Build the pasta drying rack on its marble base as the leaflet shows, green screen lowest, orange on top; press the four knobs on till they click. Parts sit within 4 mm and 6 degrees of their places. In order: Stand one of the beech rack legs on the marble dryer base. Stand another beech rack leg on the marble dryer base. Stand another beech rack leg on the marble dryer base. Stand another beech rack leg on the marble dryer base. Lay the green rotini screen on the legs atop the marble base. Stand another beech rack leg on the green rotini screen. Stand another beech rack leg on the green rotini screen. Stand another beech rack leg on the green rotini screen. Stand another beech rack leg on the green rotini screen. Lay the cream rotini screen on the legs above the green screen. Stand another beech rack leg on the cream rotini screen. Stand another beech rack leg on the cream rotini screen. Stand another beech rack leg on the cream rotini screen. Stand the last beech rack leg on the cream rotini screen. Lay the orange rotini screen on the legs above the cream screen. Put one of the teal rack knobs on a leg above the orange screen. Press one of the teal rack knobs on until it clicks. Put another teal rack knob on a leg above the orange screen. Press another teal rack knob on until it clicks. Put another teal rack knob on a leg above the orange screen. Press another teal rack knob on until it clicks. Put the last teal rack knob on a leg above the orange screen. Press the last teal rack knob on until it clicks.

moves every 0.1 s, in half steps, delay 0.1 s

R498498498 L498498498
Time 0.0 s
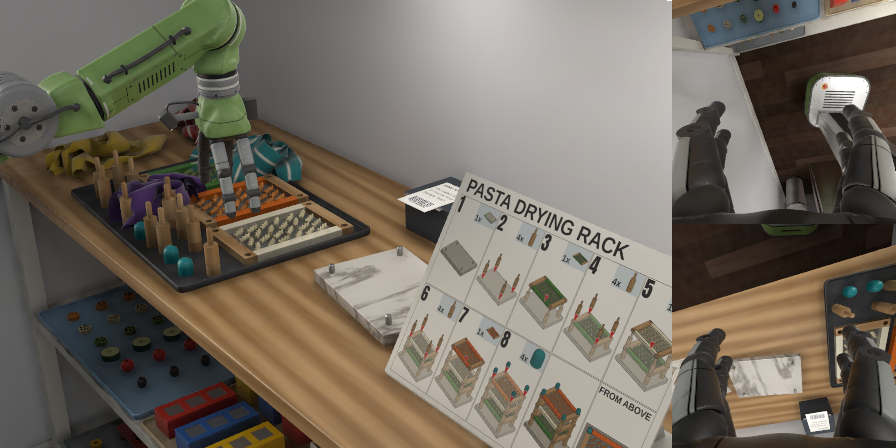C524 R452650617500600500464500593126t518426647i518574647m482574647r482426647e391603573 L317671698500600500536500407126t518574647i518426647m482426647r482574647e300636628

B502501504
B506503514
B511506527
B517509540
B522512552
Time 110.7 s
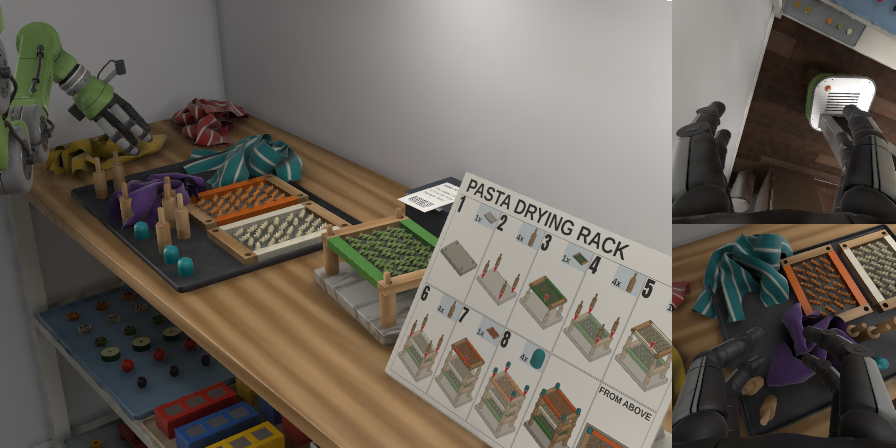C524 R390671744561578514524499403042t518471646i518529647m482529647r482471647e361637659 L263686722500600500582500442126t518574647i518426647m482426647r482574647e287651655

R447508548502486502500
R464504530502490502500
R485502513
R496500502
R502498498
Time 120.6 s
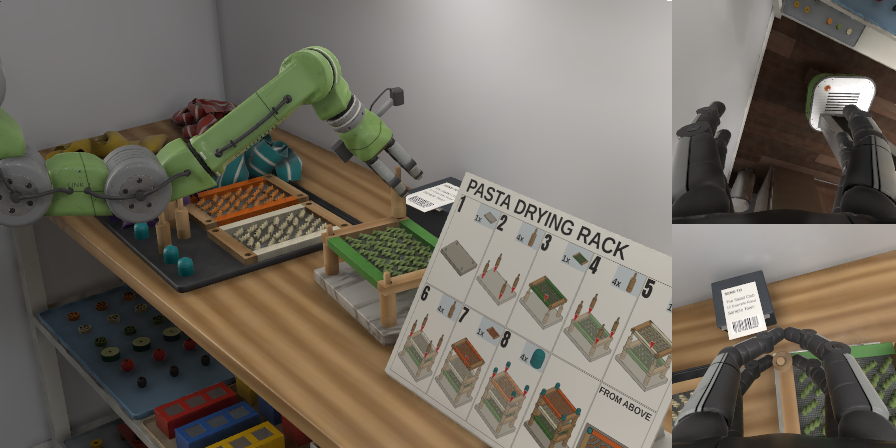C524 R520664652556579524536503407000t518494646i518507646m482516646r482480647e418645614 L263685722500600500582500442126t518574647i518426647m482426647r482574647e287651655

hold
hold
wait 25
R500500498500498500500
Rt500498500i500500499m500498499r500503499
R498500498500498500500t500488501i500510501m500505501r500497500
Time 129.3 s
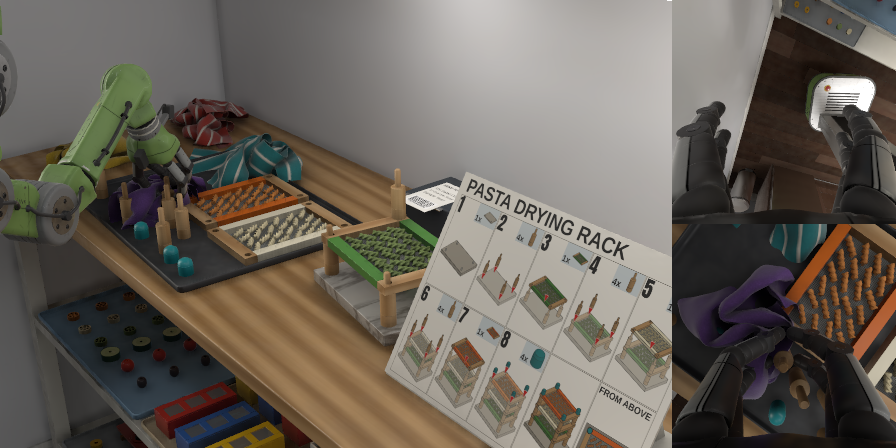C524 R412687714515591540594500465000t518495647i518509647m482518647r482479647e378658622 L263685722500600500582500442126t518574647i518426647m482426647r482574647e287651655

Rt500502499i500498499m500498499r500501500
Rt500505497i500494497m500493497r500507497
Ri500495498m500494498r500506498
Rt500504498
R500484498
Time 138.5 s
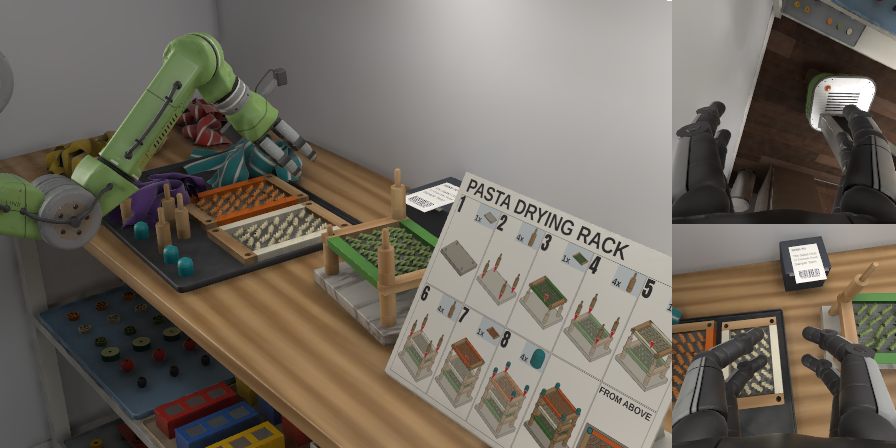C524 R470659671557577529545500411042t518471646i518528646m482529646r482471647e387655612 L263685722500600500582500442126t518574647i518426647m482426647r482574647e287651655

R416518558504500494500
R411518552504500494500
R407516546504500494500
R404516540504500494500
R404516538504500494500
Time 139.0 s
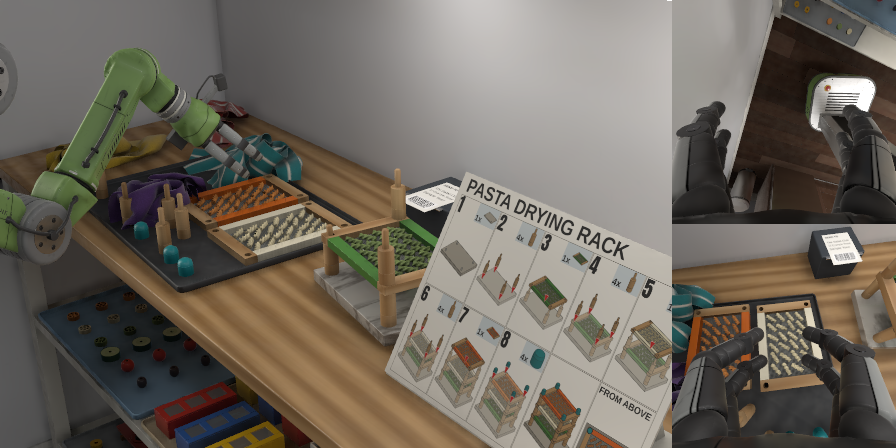C524 R445663685563572531545499411042t518471646i518528646m482529646r482471647e375660609 L263685722500600500582500442126t518574647i518426647m482426647r482574647e287651655

R404516538504500494500
R404518538504502496500
R404518538504502496500
R404516538504500494500
R404516538504500494500
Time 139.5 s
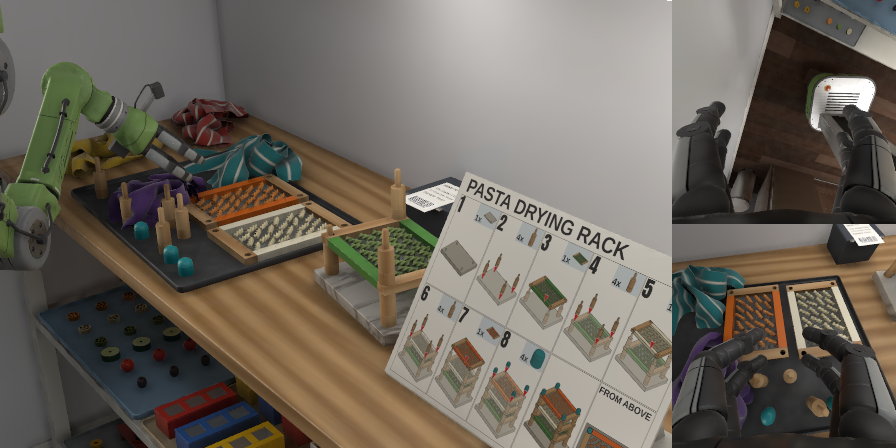C524 R419668696567566532543500410042t518471646i518528646m482529646r482471647e370662608 L263685722500600500582500442126t518574647i518426647m482426647r482574647e287651655

R404516538504500496500
R408514536504500496500
R416514533502500496500
R435512524502500496500
R459506515
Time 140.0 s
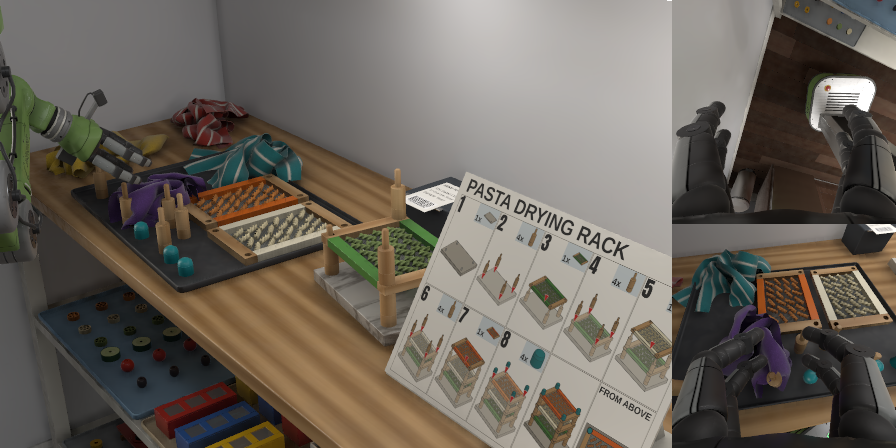C524 R396672706571562533543499410042t518471646i518528646m482529646r482471647e365662615 L263686722500600500582500442126t518574647i518426647m482426647r482574647e287651655

R480504505
R494500500
hold
hold
hold
R500500498
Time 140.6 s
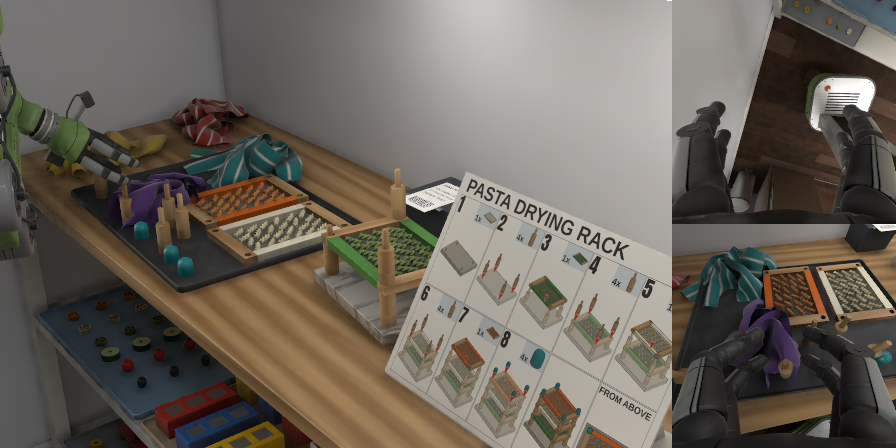C524 R393672707571562534543500410042t518471646i518528646m482529646r482471647e364662616 L263685722500600500582500442126t518574647i518426647m482426647r482574647e287651655

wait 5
R504500496
hold
hold
hold
R502520498t500504500i500496500m500496500r500505500
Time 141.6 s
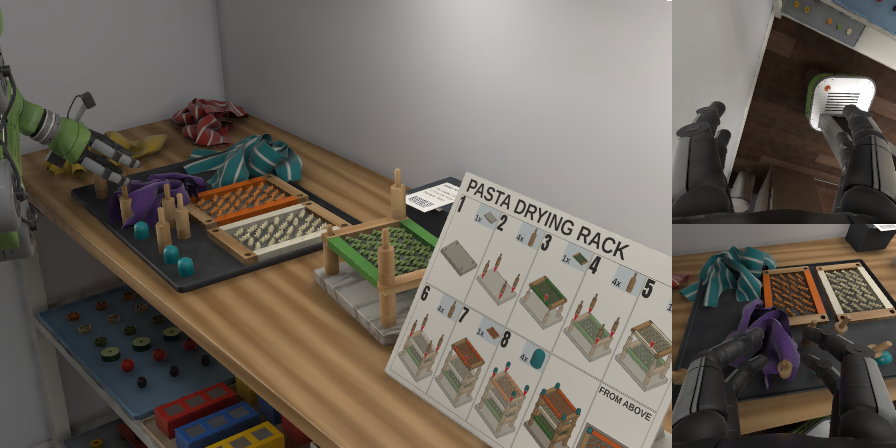C524 R393672707571562534543500410042t518471646i518528646m482529646r482471647e364662615 L263685722500600500582500442126t518574647i518426647m482426647r482574647e287651655

R502540498
R502550496t500504500m500496500r500505500
R502548496t500504500i500496500m500496500r500505500
R502536498t500504500m500496500r500505500
R500520498t500504500i500496500m500496500r500505500
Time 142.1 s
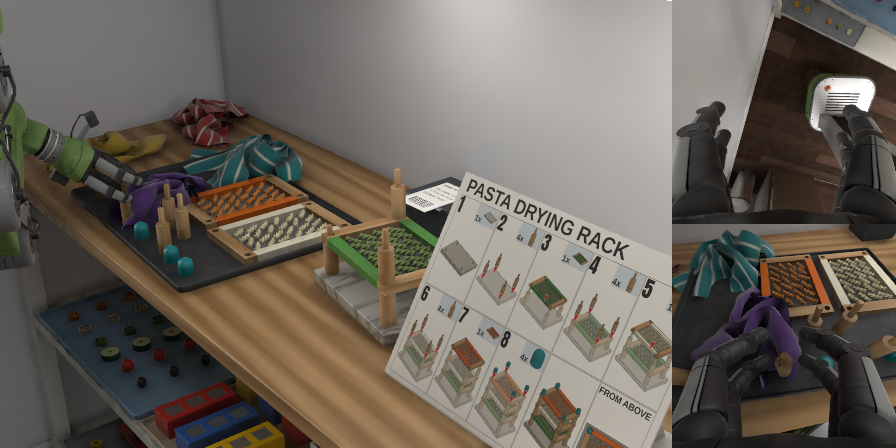C524 R394684707571562533543500410030t518477646i518523646m482523646r482478647e365665613 L263685722500600500582500442126t518574647i518426647m482426647r482574647e287651655

R500508496t500504500i500496500m500496500r500505500
Rt500504500m500496500r500505500
Rt500504500i500496500m500496500r500505500
Rt500504501m500501501r500500499
Rt500504500i500496500m500501500r500500499
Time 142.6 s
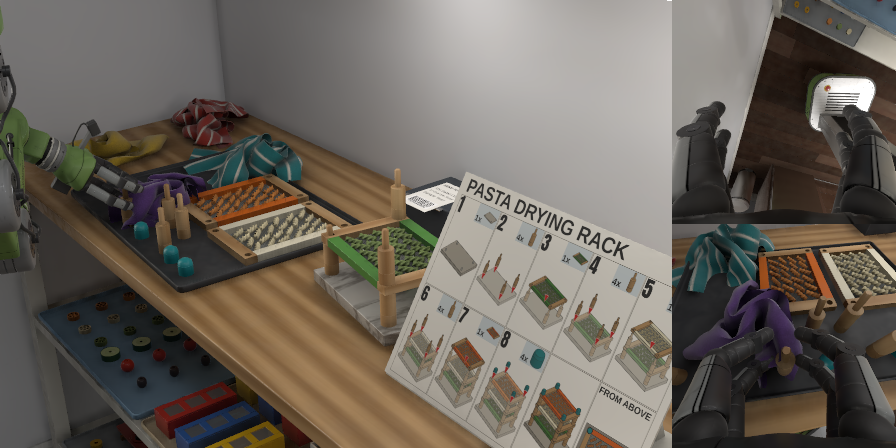C524 R394685706571562534543500410018t518483646i518518646m482520647r482483647e365666612 L263685722500600500582500442126t518574647i518426647m482426647r482574647e287651655

R500500498t500505500i500496501
Rt500505500
Rt500505500i500496500r500499500
Rt500505500i500495500
Rt500505500i500495500
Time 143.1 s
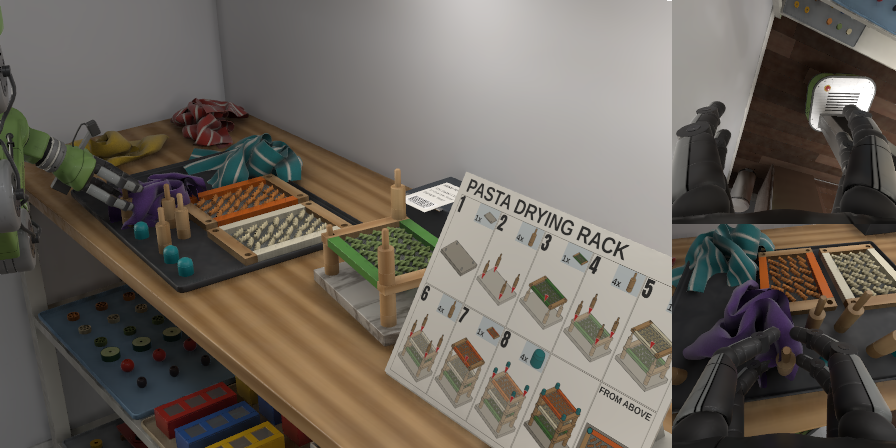C524 R394685706571562534543500410005t518491647i518512647m482521647r482482646e365666612 L263685722500600500582500442126t518574647i518426647m482426647r482574647e287651655

Rt500505500i500495500
Ri500494500
Rt500501500i500497500m500499500
Rt500504498i500494497m500493498r500506498
Rt500501499i500496499m500497500r500503500
Ri500497499m500499500r500500501
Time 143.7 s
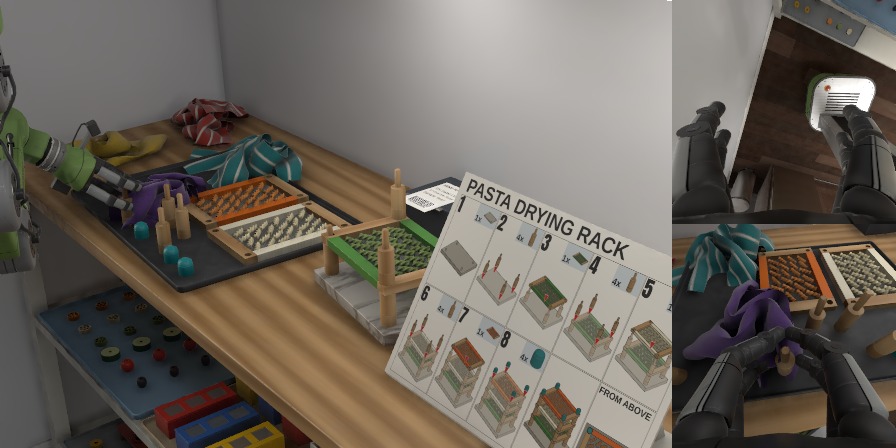C524 R394685706571562534543500410000t518495647i518508647m482519646r482482646e365666612 L263685722500600500582500442126t518574647i518426647m482426647r482574647e287651655

Rt500504499i500493498m500496499r500504499
Rt500505498i500493497
Rm500495498
R500488498
R500468498
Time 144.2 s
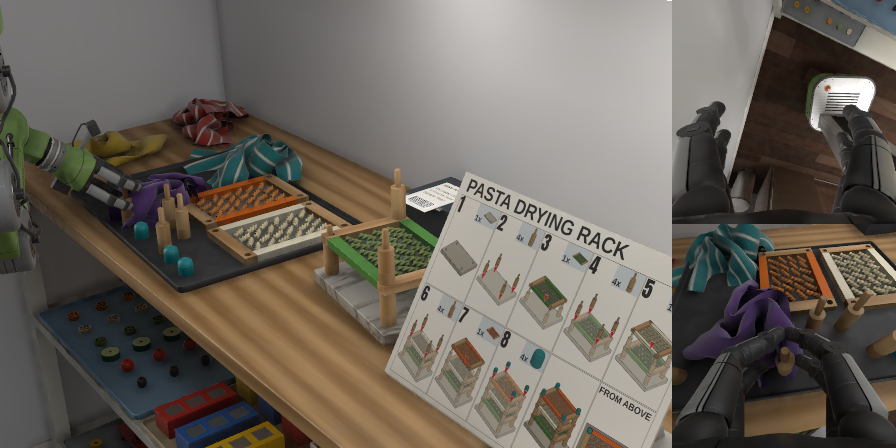C524 R394685706571562534543500410000t518495647i518507647m482519646r482482646e365665612 L263685722500600500582500442126t518574647i518426647m482426647r482574647e287651655

R500444498m500496499
R500426498t500504498i500494497
R502416498
R502412498
R504412496t500503499i500495498
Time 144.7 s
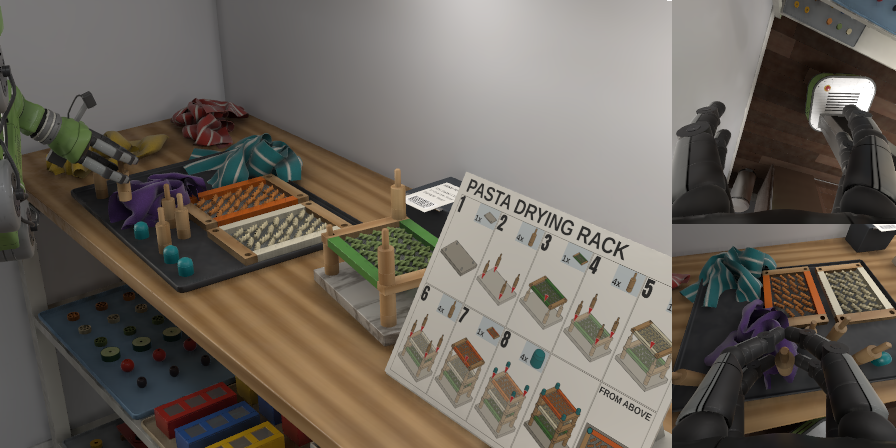C524 R394665706571562534543500410000t518495646i518507647m482519646r482482646e364659617 L263685722500600500582500442126t518574647i518426647m482426647r482574647e287651655

R512414493
R531424484
R558446472t500503498
R580468461
R591484456
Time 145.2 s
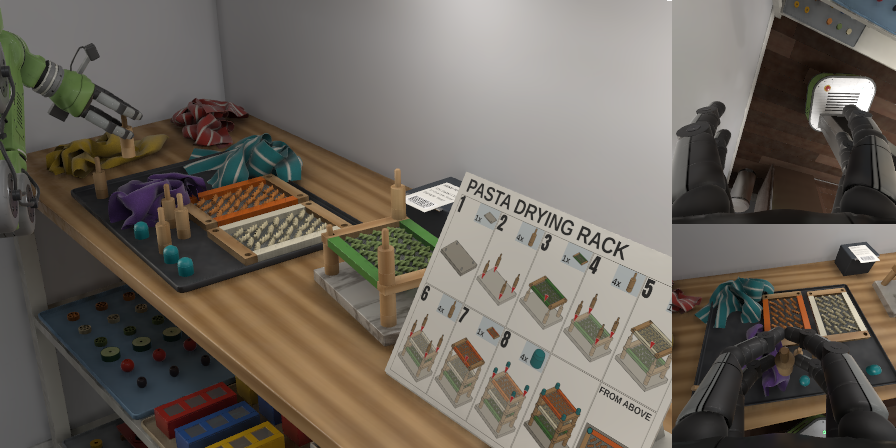C524 R406648701571562534543500410000t518495646i518507647m482519646r482482646e367654618 L263686722500600500582500442126t518574647i518426647m482426647r482574647e287650655

R595492456
R595496454
R595496454502500498500i500496498
R593496456t500502499
R593496456
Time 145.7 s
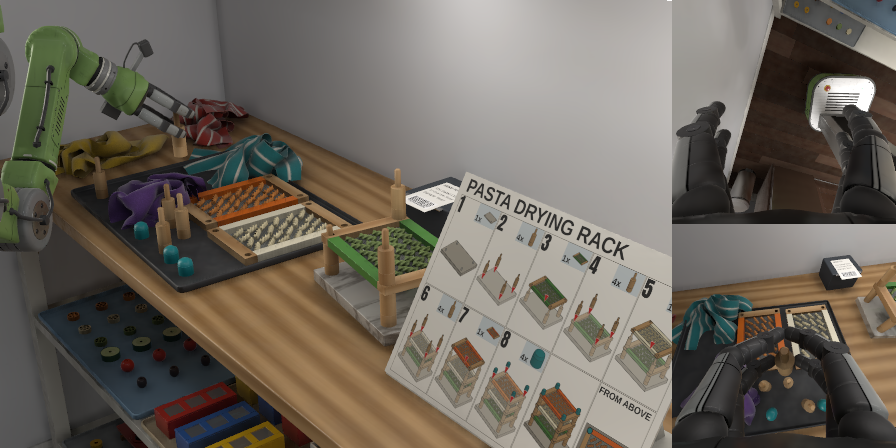C524 R429647691571562534544500410000t518495646i518507647m482519646r482482646e372657611 L263685722500600500582500442126t518574647i518426647m482426647r482574647e287650655

R595498454
R595496454500498498500
R593496454
R593496450500500500500
R591496446
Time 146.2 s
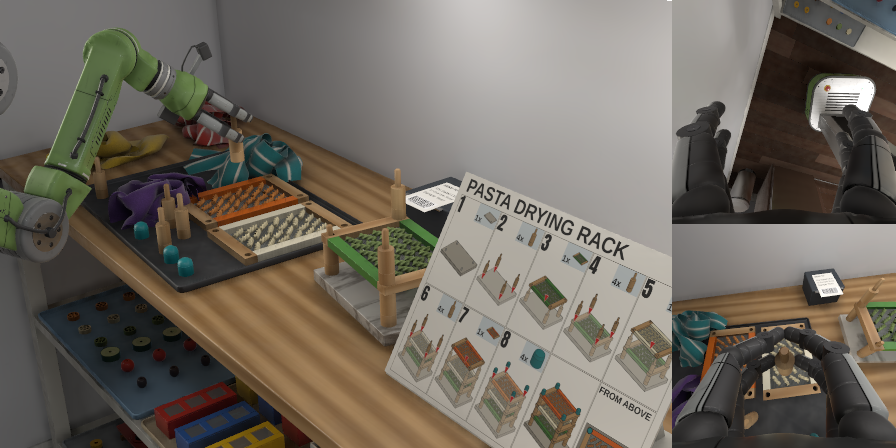C524 R456646679570562535545500410000t518494646i518507646m482519646r482482646e379658610 L263685722500600500582500442126t518574647i518426647m482426647r482574647e287651655

R589496444
R584496438
R578494431500500498500
R569496423
R559498414
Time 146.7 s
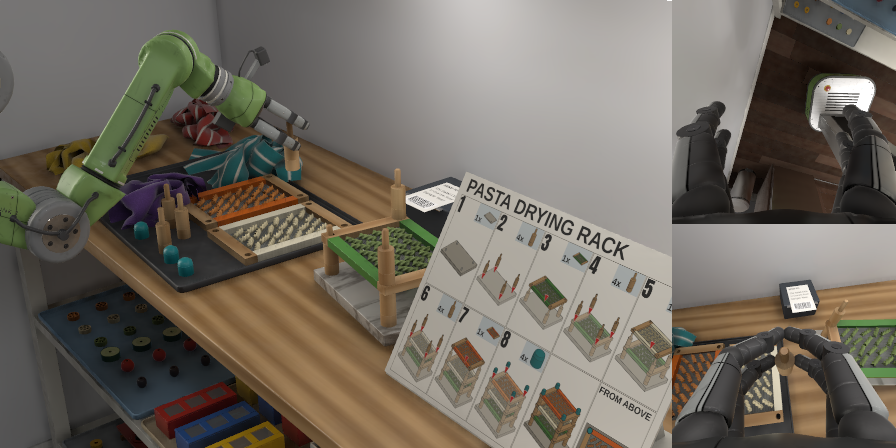C524 R479645662570562535545500411000t518494646i518507646m482519646r482482646e387657608 L263685722500600500582500442126t518574647i518426647m482426647r482574647e287650655

R544498405
R532512408500500500500
R523538424
R515552451
R506548476
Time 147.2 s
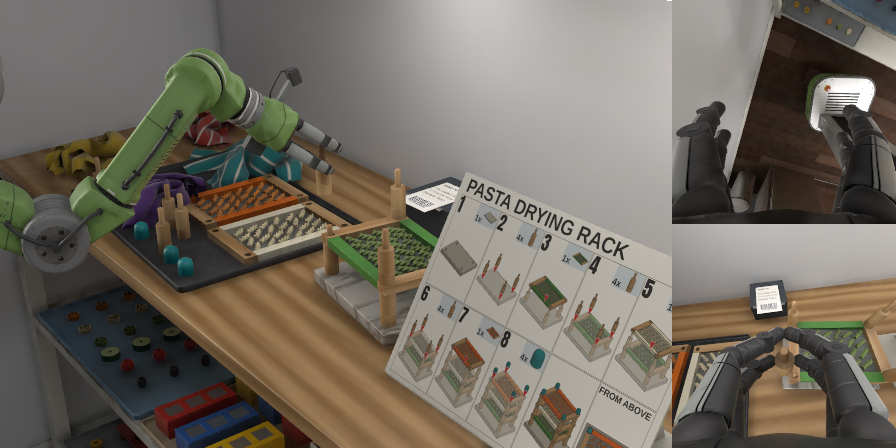C524 R490652639570562536545500411000t518494646i518507646m482519646r482482646e387660601 L263685722500600500582500442126t518574647i518426647m482426647r482574647e287651655

R500534494
R498516500
hold
R498500498
hold
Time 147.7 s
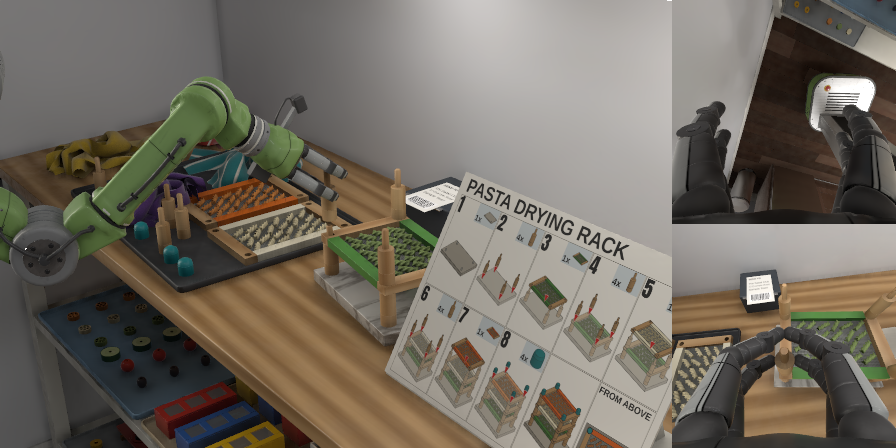C524 R490657639570562535545500411000t518494646i518507646m482519646r482482646e385662601 L263685722500600500582500442126t518574647i518426647m482426647r482574647e287651655

hold
hold
hold
Ri500497498
hold
hold
R496498500
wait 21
Ri500496499
hold
hold
hold
R498502498i500496498
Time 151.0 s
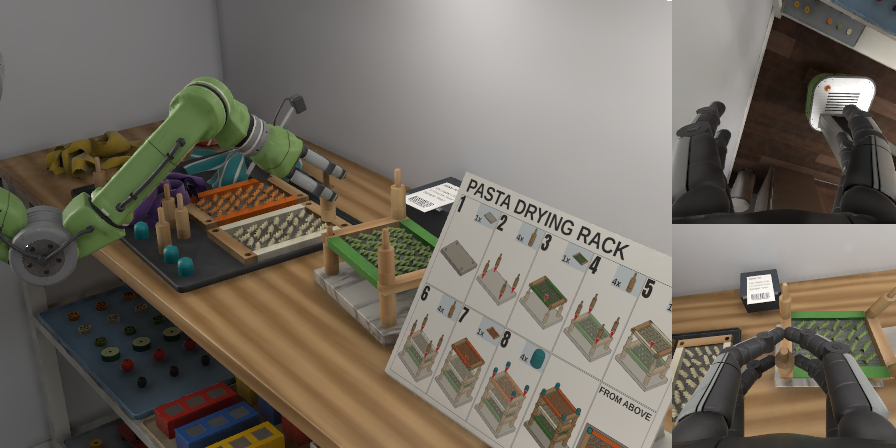C524 R490657639570562535545500411000t518494646i518507646m482519646r482482646e385662601 L263685722500600500582500442126t518574647i518426647m482426647r482574647e287651655

R498506496
R498510496
R500512498
R500514498
R498516498
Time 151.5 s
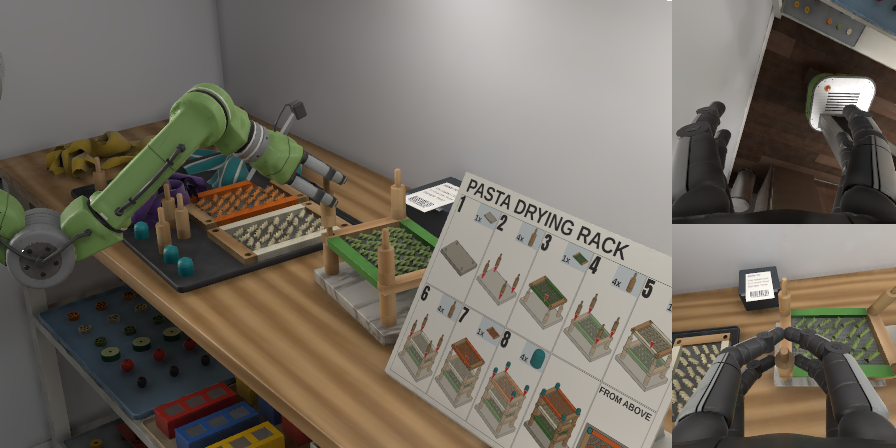C524 R490660639570562535545500411000t518494646i518507646m482519646r482482646e383663600 L263685722500600500582500442126t518574647i518426647m482426647r482574647e287651655

R498520498
R498520500
hold
hold
R498500498
